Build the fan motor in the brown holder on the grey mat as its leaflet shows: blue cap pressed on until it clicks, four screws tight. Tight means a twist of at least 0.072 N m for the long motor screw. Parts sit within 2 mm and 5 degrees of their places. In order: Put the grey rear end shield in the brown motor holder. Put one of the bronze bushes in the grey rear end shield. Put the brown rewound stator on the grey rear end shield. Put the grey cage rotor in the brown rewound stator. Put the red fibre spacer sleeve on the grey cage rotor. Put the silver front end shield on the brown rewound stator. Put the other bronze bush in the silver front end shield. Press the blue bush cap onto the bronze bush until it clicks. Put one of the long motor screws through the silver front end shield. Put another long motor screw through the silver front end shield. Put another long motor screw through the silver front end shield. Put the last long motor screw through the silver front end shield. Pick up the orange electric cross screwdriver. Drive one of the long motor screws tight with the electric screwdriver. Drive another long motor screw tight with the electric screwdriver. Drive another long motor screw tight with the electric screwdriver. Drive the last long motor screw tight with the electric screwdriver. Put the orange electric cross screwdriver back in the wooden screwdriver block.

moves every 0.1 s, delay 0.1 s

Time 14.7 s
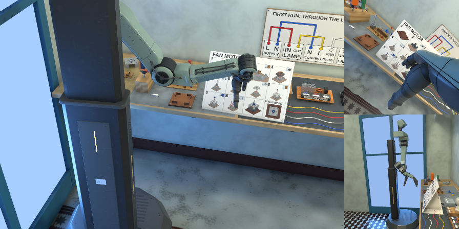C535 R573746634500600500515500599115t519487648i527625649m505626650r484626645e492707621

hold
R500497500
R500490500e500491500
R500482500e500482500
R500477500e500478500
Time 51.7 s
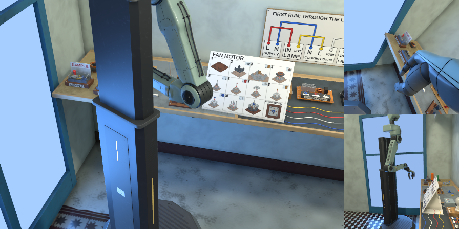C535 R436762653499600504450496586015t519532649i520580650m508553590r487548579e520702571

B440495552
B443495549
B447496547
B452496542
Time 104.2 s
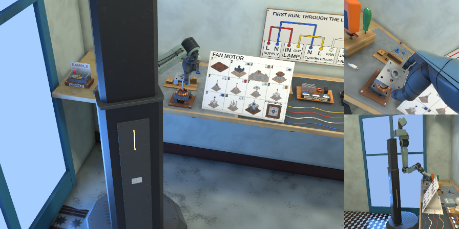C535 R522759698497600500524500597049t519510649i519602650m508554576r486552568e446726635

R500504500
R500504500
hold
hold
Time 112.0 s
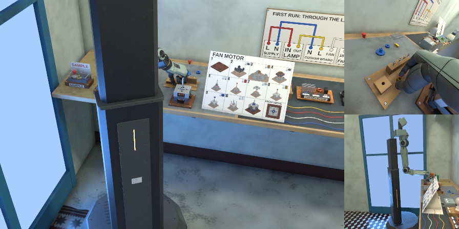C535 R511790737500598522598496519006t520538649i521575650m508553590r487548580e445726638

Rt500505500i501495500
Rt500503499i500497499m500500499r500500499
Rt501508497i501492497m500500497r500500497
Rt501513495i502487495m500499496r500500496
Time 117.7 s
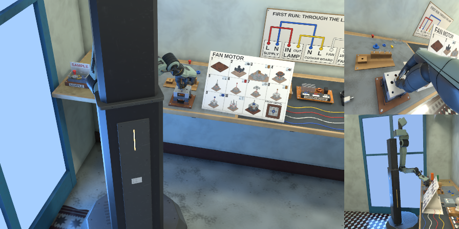C535 R516771698492597523581493558001t521542649i521571650m508554576r487552567e423723623

hold
Rt500499500
Rt500499500i500500499
Rt500497500i500503500
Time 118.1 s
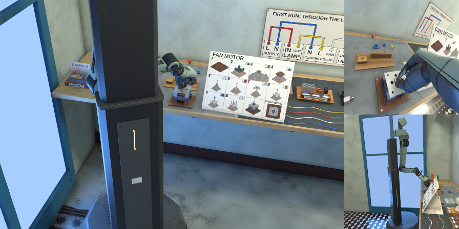C535 R516771698492597523581493558004t521540649i521573650m508554576r487552567e423723623

Rt500492500i499507500m500499503r500498504
Rt499490500i499507500m500497505r500497507
Rt499493500i499504500m500499509r500497508
Rt499498500m500501506r500499507
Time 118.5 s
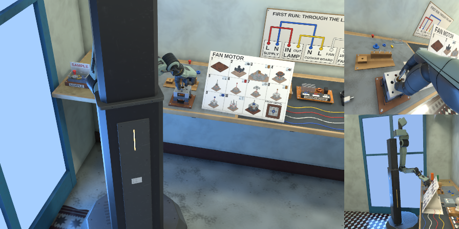C535 R516771698492597523581493558014t520532649i521579650m508551580r487549572e423723623

Rt500501500m500500504r500500505
Rt500502500m500500503r500500504
Rm500500503
R500499500m500500503
R500495500m500501503
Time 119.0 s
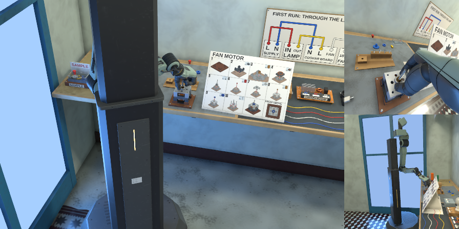C535 R516771698492597523581493558014t520532649i520580650m508552587r487548579e423723623

R499489500
R499484500
R500481500
R501483500
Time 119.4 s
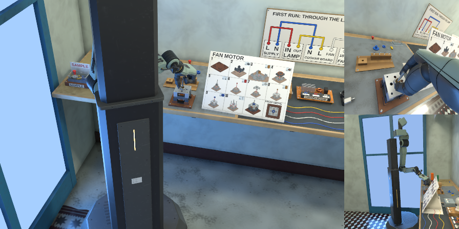C535 R516767698492597523581493558015t520533649i520580650m508553590r487548580e423723623

R501488500
R500494500
hold
hold
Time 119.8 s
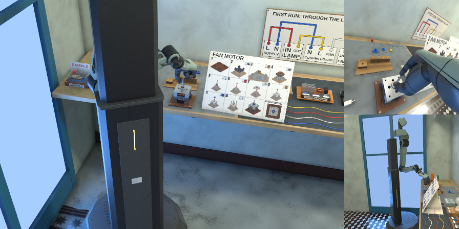C535 R516761698492597523581493558015t520533649i520580650m508553590r487548580e424723624

hold
Rt499495501i499506501
Rt499482502i499520502
Rt499466501i499531501
Rt500463498i500536497
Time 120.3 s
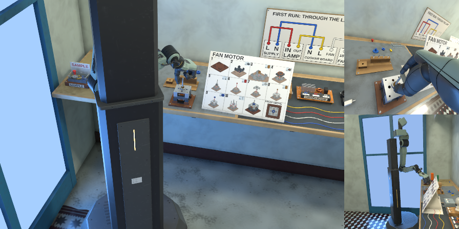C535 R516761698492597523581493558033t519521650i519594652m508553590r487548580e424723624

Rt501473497i501525496
Rt501486497
hold
Ri500501500
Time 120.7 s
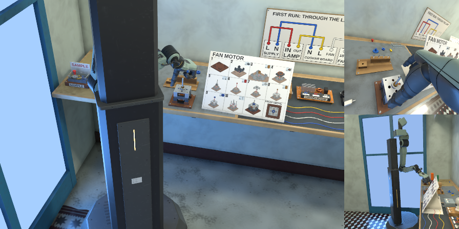C535 R516761698492597523581493558081t520488648i520625649m508553590r487548580e424723624

hold
R500499501t500506501i500498500
R502495505t500510501i500496501
R504492511t499512501i499494501
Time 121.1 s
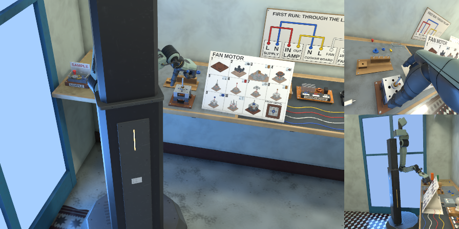C535 R516761699492597523581493558077t520491648i520621650m508553590r487548580e424723624

R508494522t499511501i499494500
R512499532t500511500i500494499
R514505539499500501500t500511499
R516508543t500510496i500499498
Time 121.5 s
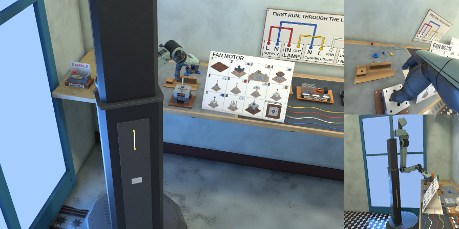C535 R520760710492597522581494558056t519506649i520609652m508553590r487548580e432725627

R516511545499500501500t501510489i500497499
R516513545t502510483i500493499
R516514544500500500500t502508484i500490495
R516515543499500500500t502507491i500490490
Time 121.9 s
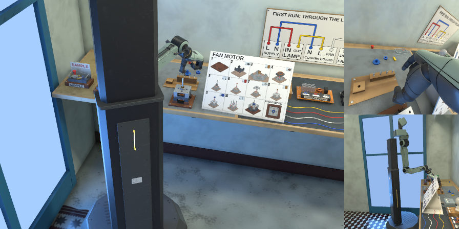C535 R527765729490597520581496558039t521520635i520604650m508553590r487548580e447725637

R516516543t501507497i501491486
R516517543500500500500i502491485
R516519543i502491491
R516519542500500500500t500502499i500501502
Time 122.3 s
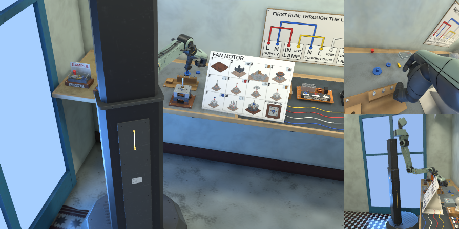C535 R534773749489598519581498558024t522528629i522589632m508553590r487548580e459723651

R514520539499500500500t500504499i499501505m500500497r500500498
R514521536t500495500i501499498m499500500r500500501
R512521532500500500500t500498500i501498495r500500501
R510521527t500499500i501499496r500500501
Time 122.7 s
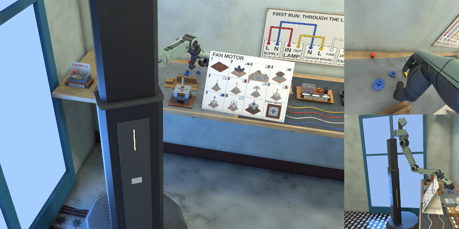C535 R540782766488598517581500559023t522527629i522587633m508553589r487548579e470716667

R507518518i500498499
R504515509t500501500i500497499
R502509503t500499500i500499500
Rt500499500i500499500
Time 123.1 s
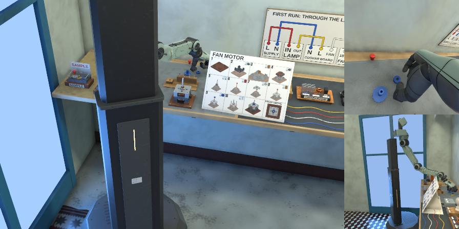C535 R543789773488598517581500559022t522528628i522585630m507553590r487548580e477710677

R500501499500500500500t500503499i500496499m501500498r500500498
Rt500500501i500499500m501500500r500500499
Rr500500501
R499504502t500499501r500500501
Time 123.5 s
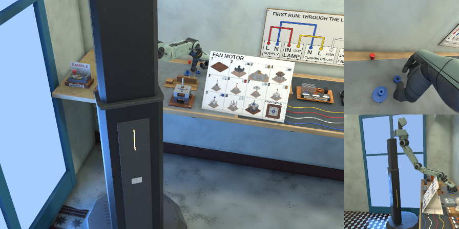C535 R543790773488598517581500559020t522529629i523584630m508553589r487548579e477710677

R499508504
R499510503
R500509501
R500509500
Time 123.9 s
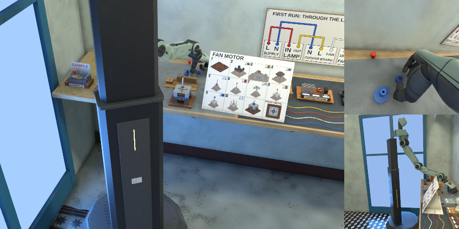C535 R543793774488598517581500559021t522528629i522584630m508553590r487548580e479708679

R500509500
R500506500
hold
hold
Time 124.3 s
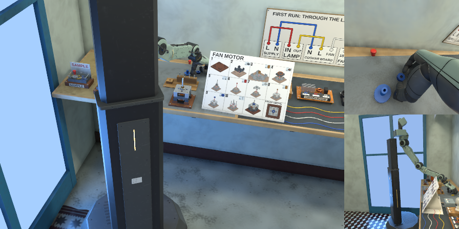C535 R543796774488598517581500559021t522528629i522584630m508553590r487548580e480707681

Rt500501499i500499500
Rt500505499i500496500
Rt500505500i501495500
Ri501495500
Ri501495500
Rt500501500i500495500
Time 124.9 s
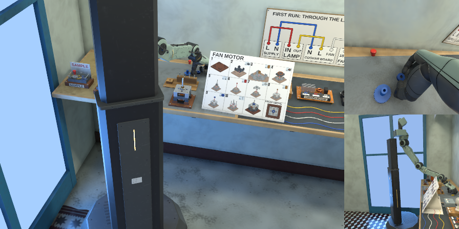C535 R543796774488598517581500559014t522533629i523580630m508553590r487548580e480707681

Rt500502500i500495500
Rt500503500i500495500
Rt500501500i500499500
Rt500501499i500498499m500500499r500500499
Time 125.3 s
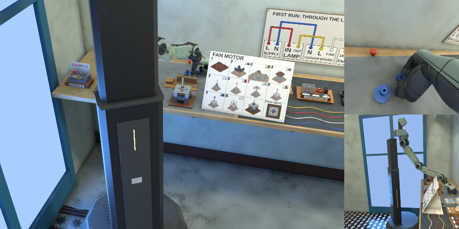C535 R543796774488598517581500559010t522535629i524574631m508553590r487548580e480707681

Rt500502498i500497498m500500497r500500497
Rt501504498i501496498m500499496r500500496
Rm500500496
Rt500503499m500500496r500501497
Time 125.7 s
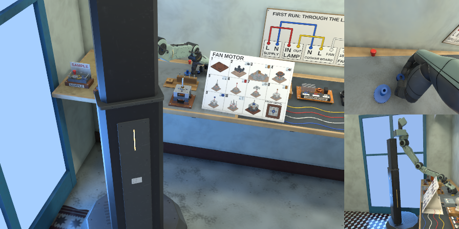C535 R543796774488598517581500559009t523535628i524574630m508552586r487548576e480707681

hold
Rr500501498
R499495497
R498488494
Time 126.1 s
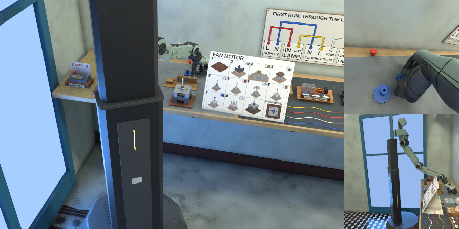C535 R543796774488598517581500559008t523536629i524574630m508553583r487550574e480707681

R496482488
R493479482t500504498i500495498m500500498r500500499
R491478476
R490478472t500505498i501493498m500500497r500501497
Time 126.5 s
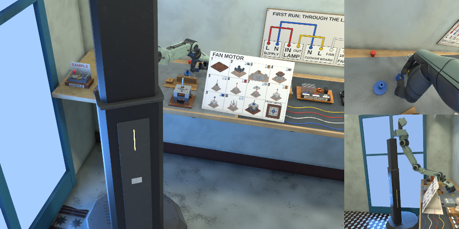C535 R541788768488598517581500559008t522536629i524574630m508553582r487550573e474713673

R489479470
R488478466t500507497i501492497m500501497r500501497
R486476461
R485476458m500501497r500501498
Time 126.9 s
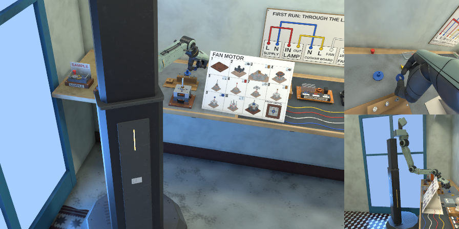C535 R536778753488598517581499558008t522536629i524573631m508553579r487551570e465720659

R485477457
R484478457
R484479457
R485481456
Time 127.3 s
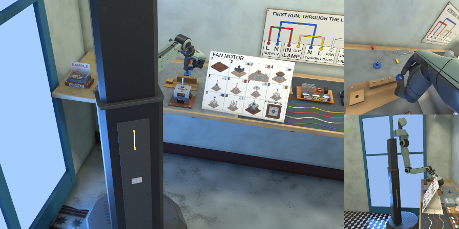C535 R529767734488598518581499558009t522536629i524573631m508554576r487552568e454724645

R485482455
R484483455
R484484455
R486489459
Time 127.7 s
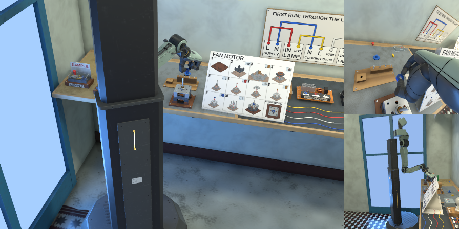C535 R522759714488598518581499559009t522536629i524573631m508554576r487552568e442726633

R488494464
R491500474
R494506484
R497507492
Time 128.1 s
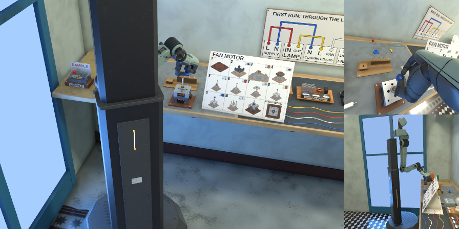C535 R517757701488598518581499559009t522536629i524573631m508554576r487552568e431725627

R500503497499500500500
hold
hold
R500501500499500498500
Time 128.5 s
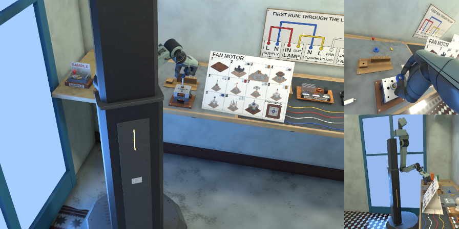C535 R517758699488598517581500559009t522536629i524573631m508554576r487552568e430724626

R499501499499501495500
R499501499500501494500
R500502499500500495500
R500502499500500497500
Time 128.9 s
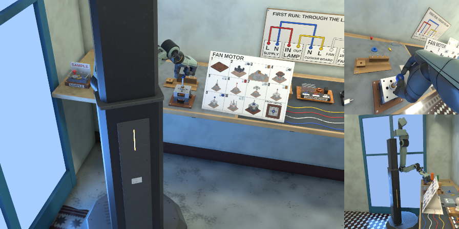C535 R517758699495599516581495558009t522536629i524573631m508554576r487552568e427724624

R500503500
R500505500
R500505500
R500503500
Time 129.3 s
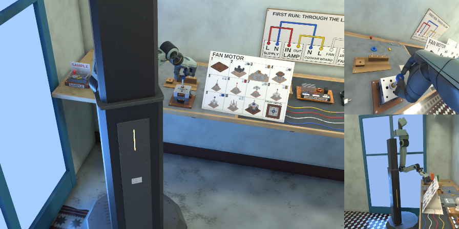C535 R517760699496599516581494558009t522536629i524573631m508554576r487552568e426723623

hold
hold
R500510500
R500519500
